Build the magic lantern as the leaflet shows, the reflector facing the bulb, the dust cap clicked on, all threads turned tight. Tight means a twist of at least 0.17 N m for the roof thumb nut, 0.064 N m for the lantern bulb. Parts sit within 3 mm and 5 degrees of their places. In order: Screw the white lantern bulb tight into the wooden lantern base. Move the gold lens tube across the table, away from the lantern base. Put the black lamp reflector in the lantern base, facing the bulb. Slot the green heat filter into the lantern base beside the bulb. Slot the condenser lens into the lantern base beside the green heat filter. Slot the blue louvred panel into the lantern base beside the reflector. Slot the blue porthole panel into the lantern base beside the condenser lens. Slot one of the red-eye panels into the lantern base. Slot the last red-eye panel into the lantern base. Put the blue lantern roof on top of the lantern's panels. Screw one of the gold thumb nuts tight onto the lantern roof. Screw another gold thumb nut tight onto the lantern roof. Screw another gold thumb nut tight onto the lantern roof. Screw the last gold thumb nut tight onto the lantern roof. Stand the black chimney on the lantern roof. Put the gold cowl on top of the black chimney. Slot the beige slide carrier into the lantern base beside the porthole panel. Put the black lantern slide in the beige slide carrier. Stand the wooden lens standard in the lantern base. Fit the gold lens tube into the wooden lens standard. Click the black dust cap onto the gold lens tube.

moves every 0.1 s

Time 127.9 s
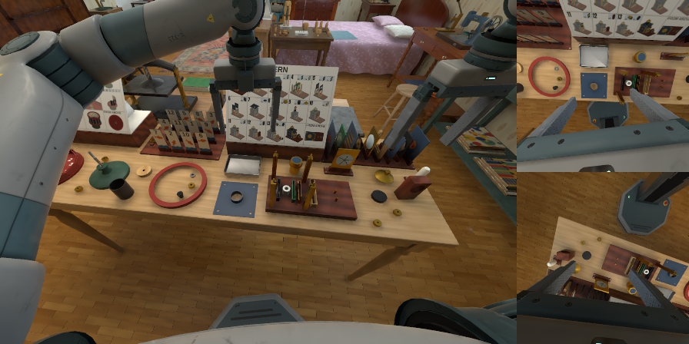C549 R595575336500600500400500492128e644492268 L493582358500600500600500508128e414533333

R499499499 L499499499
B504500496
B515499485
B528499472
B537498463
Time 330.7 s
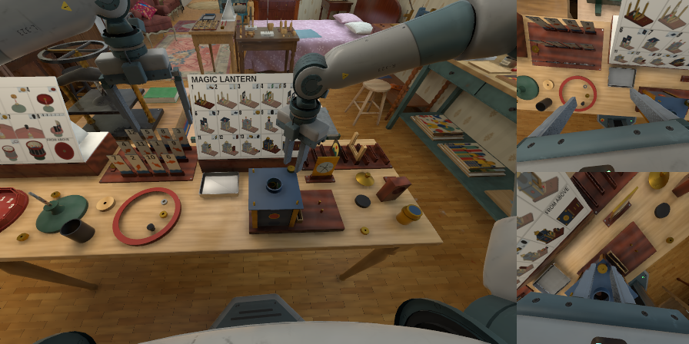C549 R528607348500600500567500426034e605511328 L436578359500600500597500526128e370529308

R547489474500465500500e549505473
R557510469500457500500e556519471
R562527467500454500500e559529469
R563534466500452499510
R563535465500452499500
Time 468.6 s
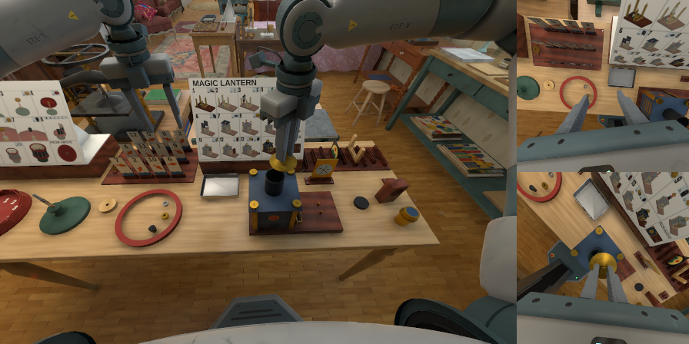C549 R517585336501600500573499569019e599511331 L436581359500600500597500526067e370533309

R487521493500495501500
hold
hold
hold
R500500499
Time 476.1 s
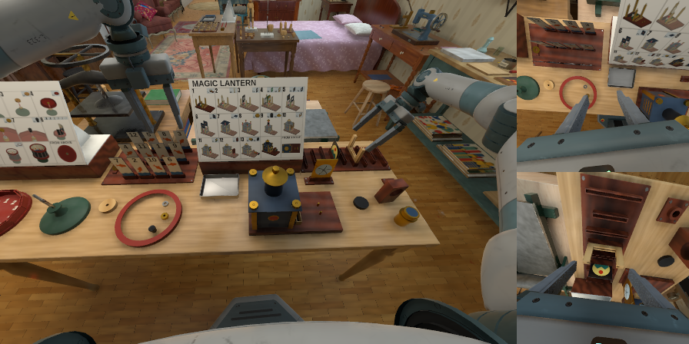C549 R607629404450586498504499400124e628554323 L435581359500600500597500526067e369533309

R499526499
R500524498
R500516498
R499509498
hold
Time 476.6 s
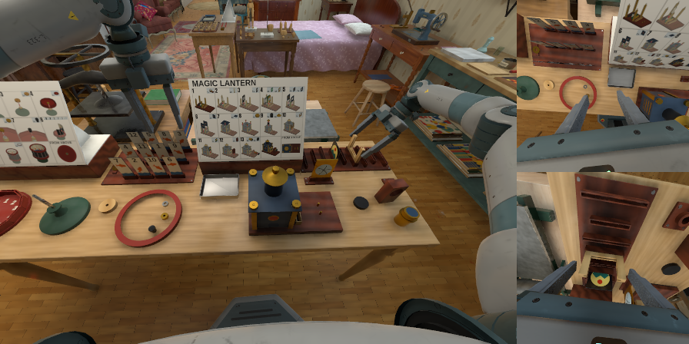C549 R607638404450586498504499400124e626559323 L435581359500600500597500526067e369533309

hold
hold
R499498498500501500460
R499498498500501500460
R499498498500500500460
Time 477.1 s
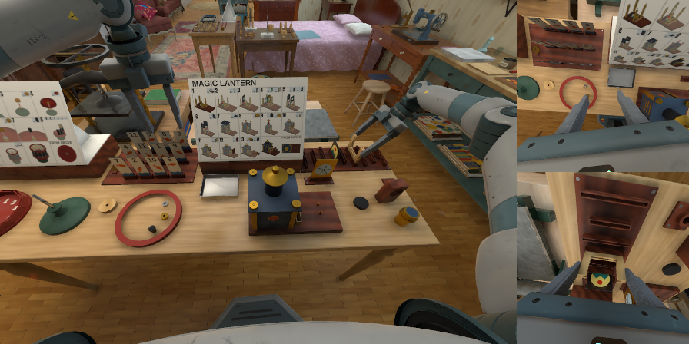C549 R607638404450586498503499400103e626559323 L435581359500600500597500526067e369533309

R499498499500500500490
R499498499500500500490
R499498498500500500490
hold
hold
hold
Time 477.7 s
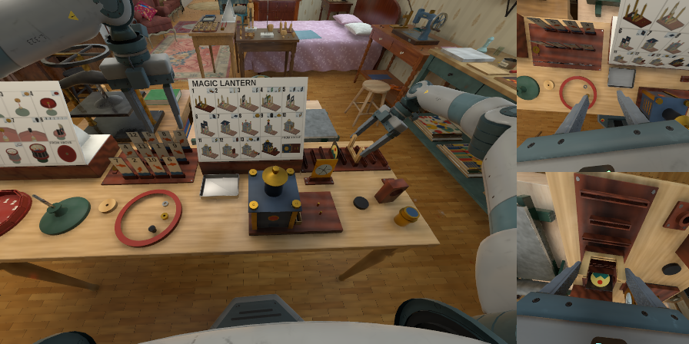C549 R607638404450586498503499400103e626559324 L435581359500600500597500526067e369533309

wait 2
R499492499
R499484499
R499472499
R499460498
R499445498501500500500
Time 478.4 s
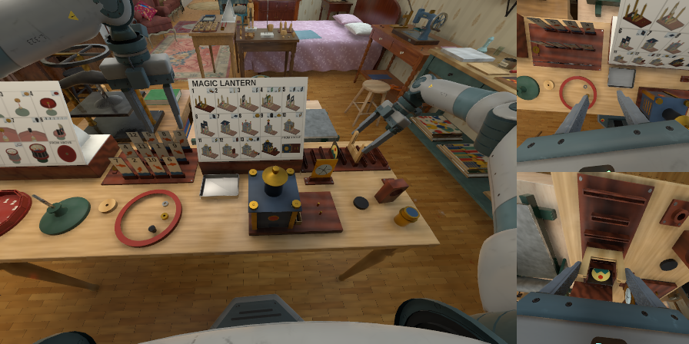C549 R607633404450586497503499400103e627555323 L435581359500600500597500526067e369533309

R498432496
R490425489e512459487
R480426480
R468442468
R459460458
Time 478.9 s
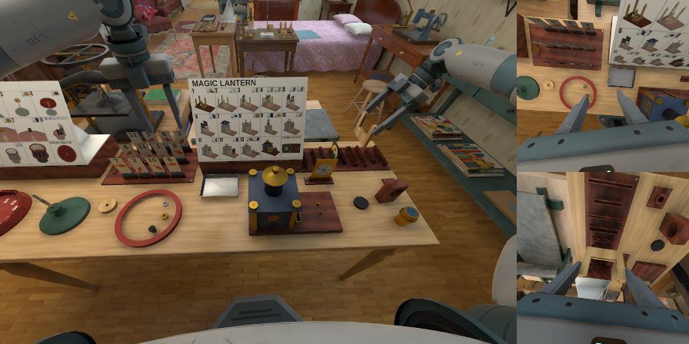C549 R602605400450587499503500400103e635540315 L435581359500600500597500526067e369533309

R450477451
R444487445
R440493441
R437496439e518494474
R437497438
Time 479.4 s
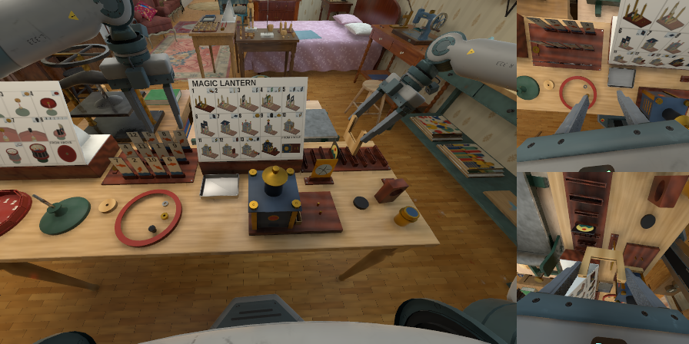C549 R582599380450587499503500400103e646535301 L435581359500600500597500526067e369533309

R436497437
R436497437
R436497438
R436498438
R436500438e494487505
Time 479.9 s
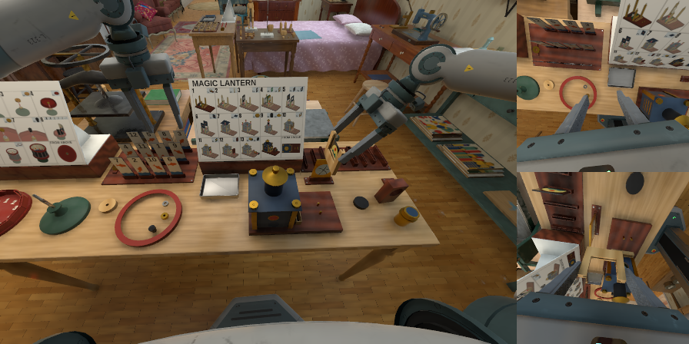C549 R557599356450587499503500400103e649533296 L435581359500600500597500525067e369533309

R439510440500500500500e490490512
R443524444e486493519
R453542453e483503525
R465557465499499501500e484513527
R478561478
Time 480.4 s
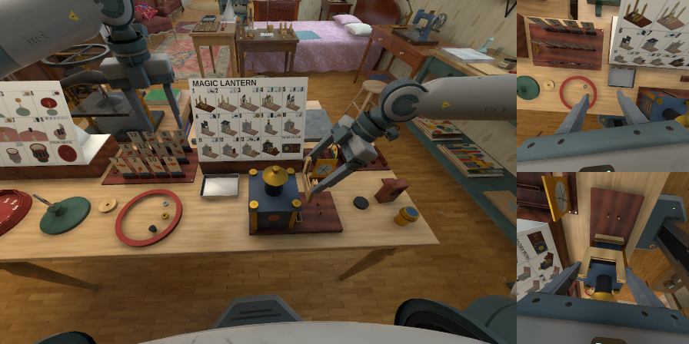C549 R537609337451587499503501400103e645531302 L436581359500600500597500526067e370533309

R489557488
R495542494
R498524496
hold
hold
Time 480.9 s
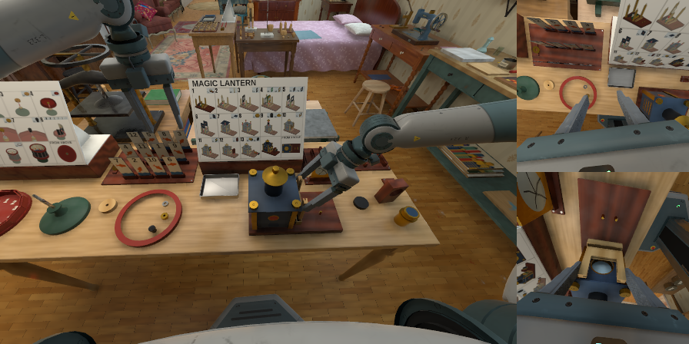C549 R534625334450587498503500400103e642538306 L435581359500600500597500526067e369533309

hold
R500500499
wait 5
R500499500
R500500500
hold
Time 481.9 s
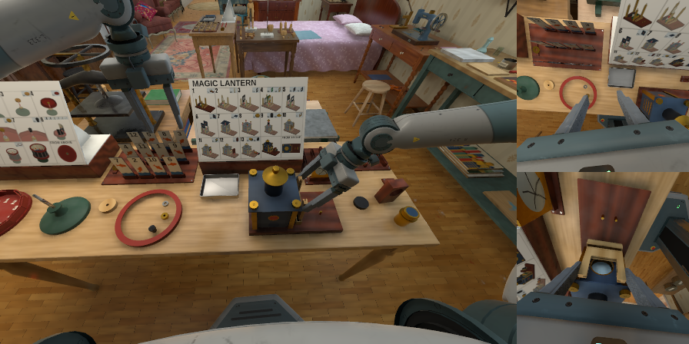C549 R534625334450587498503500400103e642538307 L436581359500600500597500526067e369533309

hold
R500499499
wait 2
R499503499
R498508500
R498514500
R499517499
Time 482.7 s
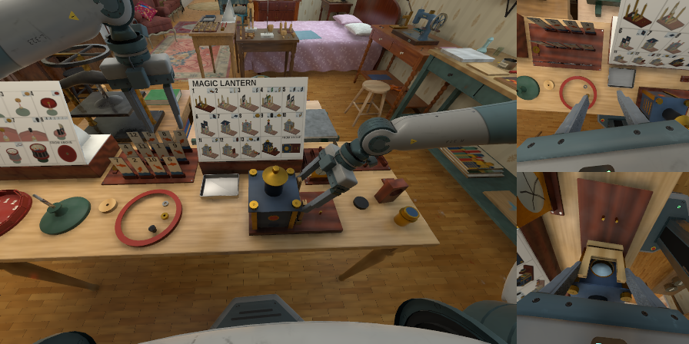C549 R534628334450587498504500400103e642539308 L436581359500600500597500526067e369533309

R500520499e497507506
R500520499
R500515499
R500508499
hold
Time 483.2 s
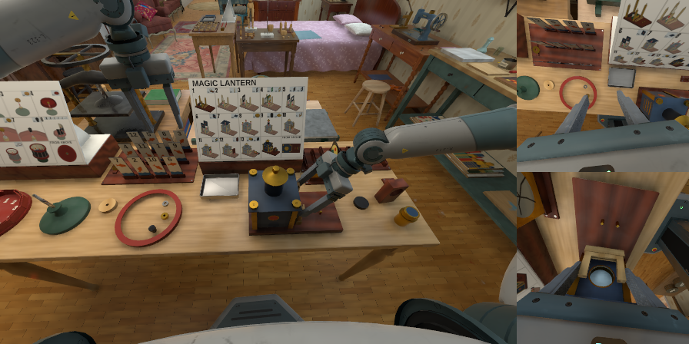C549 R534634334450586498504500400103e641542309 L436581359500600500597500526067e370533309

hold
R500500499500500500511
hold
hold
hold
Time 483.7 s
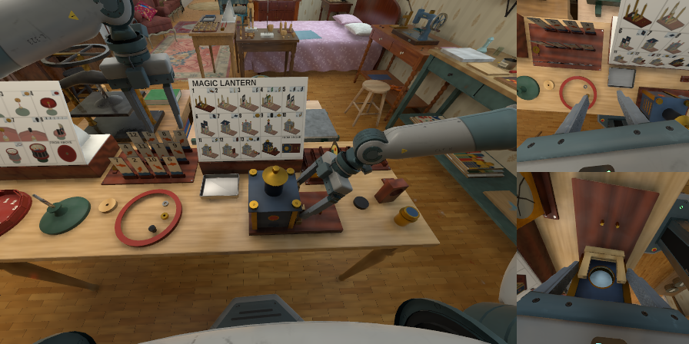C549 R534635334450586498504500400114e641542309 L436581359500600500597500526067e369533309

hold
hold
R508486499
R516472500
R528456505501500498500
R537449512501500496500
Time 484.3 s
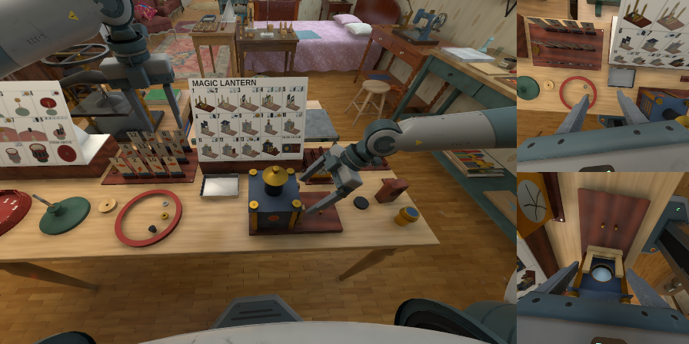C549 R538628335450587498503500400114e645540304 L436581359500600500597500526067e370533309

R543455529501500492500e511478480
R546468546500500487500
R545483561500500483500
R544494569500500480488
R543499573500500479500
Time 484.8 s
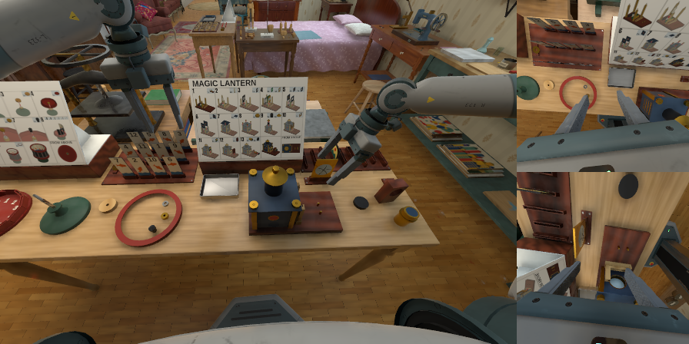C549 R557617355467594499504500400102e644532303 L436581359500600500597500526067e369533309

R543501573501500479500e461482540
R544502574501500479500
R544502574502500478500
R544502574502500478500
R543504573502500478500
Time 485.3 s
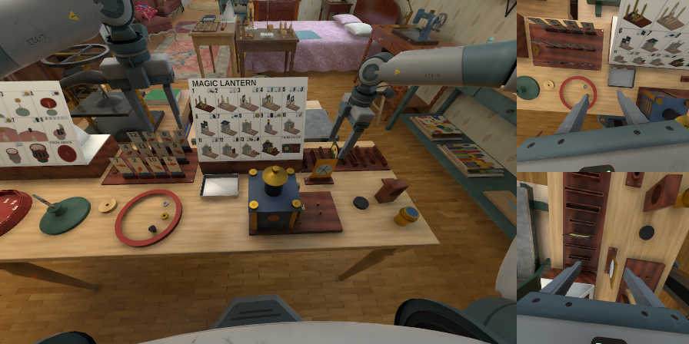C549 R572618381491600499504499400102e629527317 L435581359500600500597500526067e369533309

R540513568502500480500
R534524559502500482500e455524538
R525533541502500487500
R515536524
R508527511
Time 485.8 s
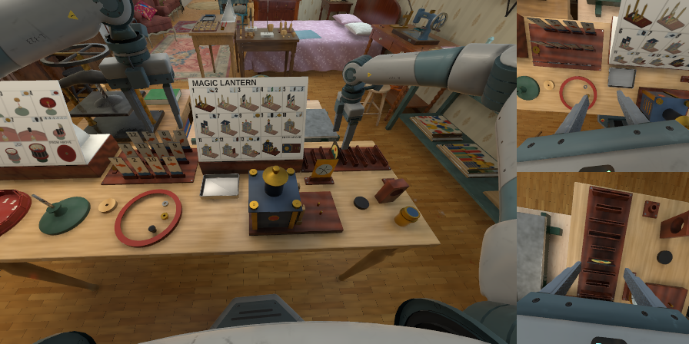C549 R585628402512599500504499400102e615533329 L436581359500600500597500526067e370533308

R503516504501500498500
hold
hold
hold
hold
hold
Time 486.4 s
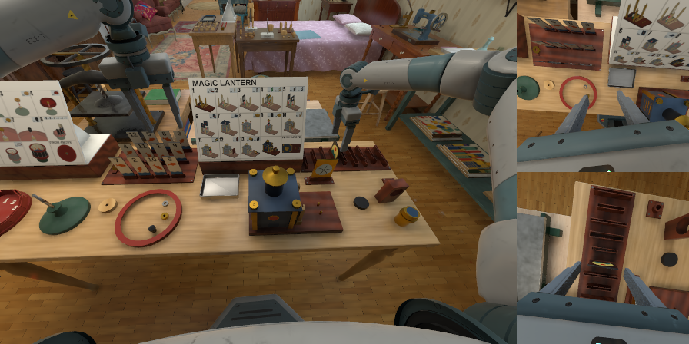C549 R585630403513599500504500400102e614536331 L436581359500600500597500526067e370533309

R500505499
R500512499
R501518499500501499500
R501519499
R500513499
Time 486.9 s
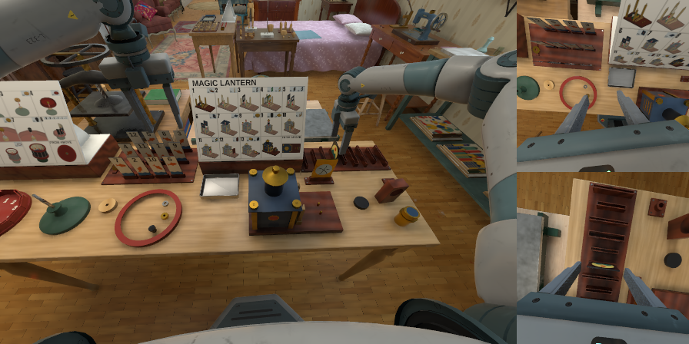C549 R586635403514599500503499400102e613538332 L436581359500600500597500526067e369533309

hold
hold
R500500498
R500500498500499500460
R500500499500500500460
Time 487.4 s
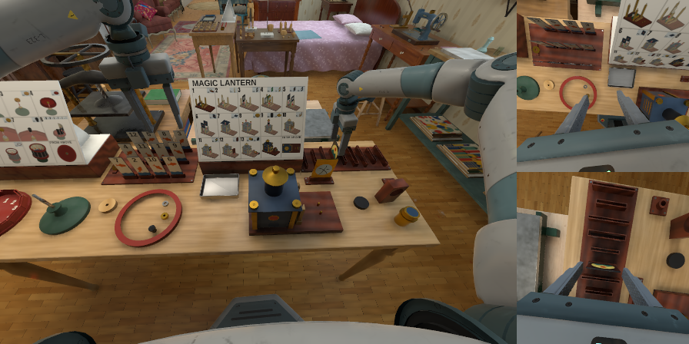C549 R585637403514599500503500400094e613539332 L436581359500600500597500525067e370533309

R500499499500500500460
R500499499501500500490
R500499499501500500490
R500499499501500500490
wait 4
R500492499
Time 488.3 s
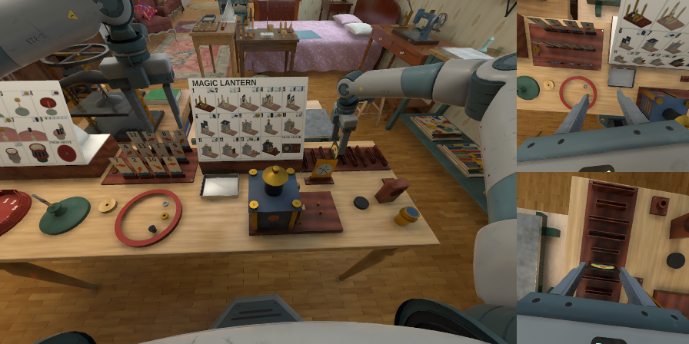C549 R585637403514599500503500400081e613539332 L436581359500600500597500526067e370533309

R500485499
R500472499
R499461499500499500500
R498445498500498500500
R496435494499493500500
